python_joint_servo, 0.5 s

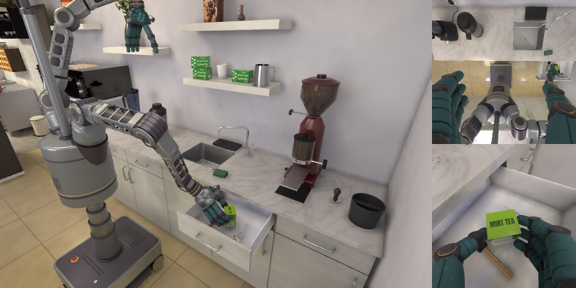R joints 90 65 28 106 2 -49 51, 381 -850 820, 36 -62 -70, -87 -50 -1, 71, tips 0 -52 232, 37 43 235, 0 48 235, -37 40 234. L joints -46 27 -8 57 -13 108 126, 549 -74 1728, 0 0 -100, 0 -100 0, 202, tips 0 120 232, 37 -117 234, 0 -117 234, -37 -117 234. Torso joints 314. Camera -509 -1427 1816, 73 53 -44, 58 -81 -2
right.servo_j([1.568, 1.133, 0.480, 1.844, 0.036, -0.862, 0.894])
right.gripper.move(0.071)
right.move_thumb(0.000, -0.052, 0.232)
right.move_index(0.037, 0.043, 0.235)
right.move_middle(0.000, 0.048, 0.235)
right.move_ring(-0.037, 0.040, 0.234)
left.servo_j([-0.808, 0.476, -0.133, 0.996, -0.219, 1.890, 2.207])
left.gripper.move(0.202)
left.move_thumb(0.000, 0.120, 0.232)
left.move_index(0.037, -0.117, 0.234)
left.move_middle(0.000, -0.117, 0.234)
left.move_ring(-0.037, -0.117, 0.234)
torso.move(0.314)

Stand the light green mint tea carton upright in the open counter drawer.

right.servo_j([1.576, 1.135, 0.492, 1.838, 0.040, -0.855, 0.880])
right.gripper.move(0.056)
right.move_thumb(0.000, -0.045, 0.231)
right.move_index(0.037, 0.040, 0.234)
right.move_middle(0.000, 0.044, 0.234)
right.move_ring(-0.037, 0.036, 0.234)
